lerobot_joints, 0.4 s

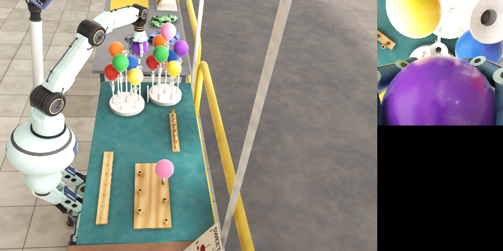R joints -41 37 54 -5 83 -51, 466 393 366, 0 0 -100, -5 100 0, 50, tips 0 -36 146, 28 15 145, -28 16 146. Torso joints 271. Base. Camera 161 -1459 1435, 25 72 -65, 96 -26 8
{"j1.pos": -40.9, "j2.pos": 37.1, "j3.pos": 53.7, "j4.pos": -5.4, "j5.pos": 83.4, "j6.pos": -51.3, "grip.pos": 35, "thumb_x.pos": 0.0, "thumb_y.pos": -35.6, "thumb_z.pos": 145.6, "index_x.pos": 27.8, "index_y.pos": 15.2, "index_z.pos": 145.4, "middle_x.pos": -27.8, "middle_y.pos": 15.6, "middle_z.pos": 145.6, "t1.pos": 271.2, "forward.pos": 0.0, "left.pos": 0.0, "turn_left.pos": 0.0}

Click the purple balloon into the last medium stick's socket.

{"j1.pos": -40.5, "j2.pos": 37.0, "j3.pos": 56.0, "j4.pos": -5.3, "j5.pos": 81.0, "j6.pos": -51.5, "grip.pos": 25, "thumb_x.pos": 0.0, "thumb_y.pos": -29.6, "thumb_z.pos": 144.1, "index_x.pos": 21.6, "index_y.pos": 10.6, "index_z.pos": 143.4, "middle_x.pos": -22.6, "middle_y.pos": 12.1, "middle_z.pos": 144.2, "t1.pos": 271.2, "forward.pos": 0.1, "left.pos": 0.2, "turn_left.pos": 0.0}
